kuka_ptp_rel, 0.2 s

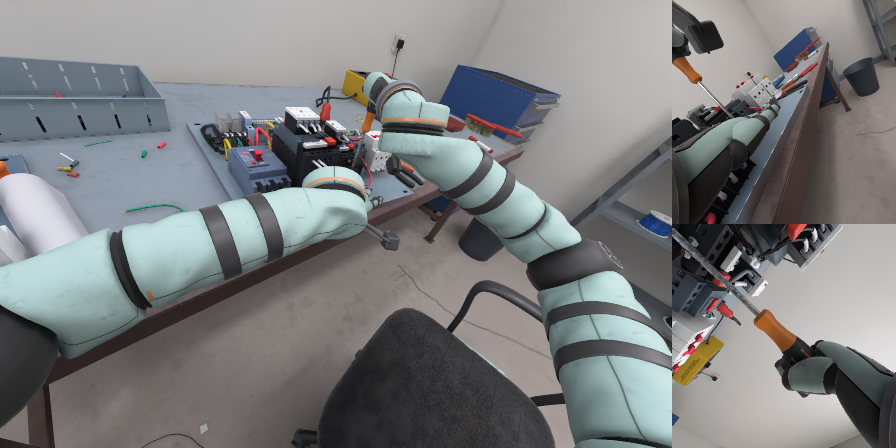R joints 90 77 -36 107 29 -84 14, 746 -375 227, 54 -84 0, 83 53 17, 0, tips 31 65 78, 15 33 53, 5 34 54. L joints 120 5 -67 60 64 -59 71, 621 -300 7, 10 -32 -94, -76 58 -28, 25, tips 47 -87 63, 22 -121 81, 3 -129 86. Torso joints 12. Base. Head -28 15. Camera 344 -45 318, 61 -45 -65, -41 -88 23

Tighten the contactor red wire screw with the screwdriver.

R: PTP_REL {A1 1.83, A2 -7.04, A3 0.66, A4 -2.71, A5 -0.43, A6 -16.97, A7 2.80}
L: PTP_REL {A1 0.05, A2 -0.06, A3 -0.02, A4 0.03, A5 -0.04, A6 -0.10, A7 0.12}
